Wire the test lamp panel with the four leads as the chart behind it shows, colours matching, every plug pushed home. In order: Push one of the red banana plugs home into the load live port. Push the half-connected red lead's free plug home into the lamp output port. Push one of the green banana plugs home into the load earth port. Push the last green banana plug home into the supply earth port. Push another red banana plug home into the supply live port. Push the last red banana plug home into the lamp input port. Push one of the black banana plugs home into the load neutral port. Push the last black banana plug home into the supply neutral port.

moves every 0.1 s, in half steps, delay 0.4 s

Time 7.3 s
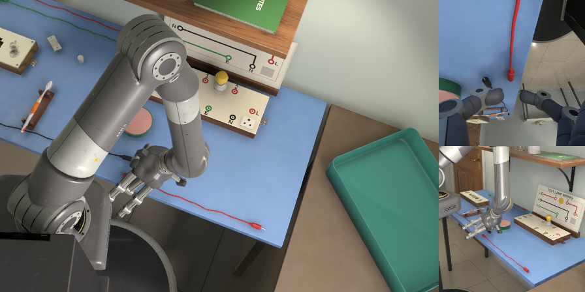C565 R470843382441579513466491406024t500475658i530625657m500522660r470625657e488692382

R498520499
R500512500
R500506500
R500504503
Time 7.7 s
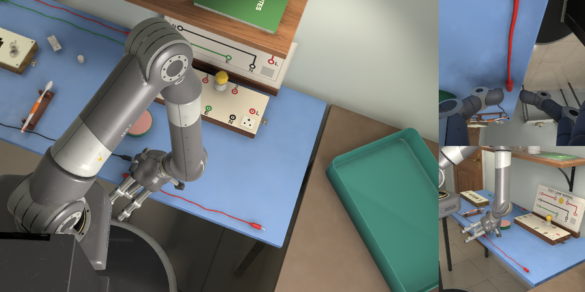C565 R469849381441579513466490406024t500475658i530625657m500522660r470625657e491697385

R501502506
R500502503e505500496
R500504500
hold
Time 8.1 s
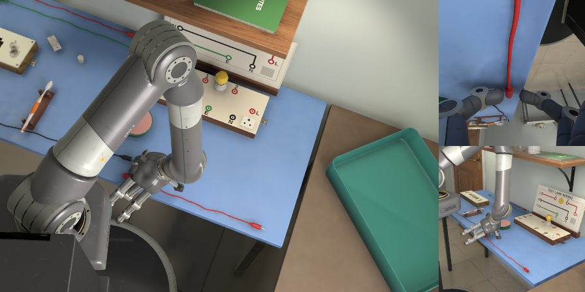C565 R469852381441580513466490406024t500475658i530625657m500522660r470625657e493700386

hold
R500506497t500504501m500496500
R500508497m500495500
Rt500504501m500495500
